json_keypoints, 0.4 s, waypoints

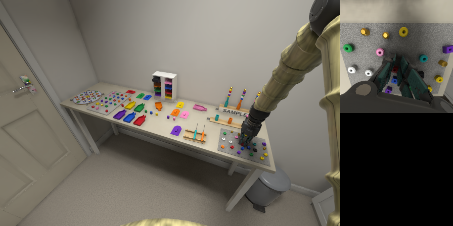R 720 -354 826, 1 0 -100, -51 -86 0, 15. Camera 136 11 1455, 78 11 -62, 14 -99 0
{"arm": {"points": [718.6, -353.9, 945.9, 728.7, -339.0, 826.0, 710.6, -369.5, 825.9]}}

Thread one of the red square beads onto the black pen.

{"arm": {"points": [719.8, -354.6, 961.5, 725.8, -346.3, 841.5, 715.7, -363.6, 841.5]}}
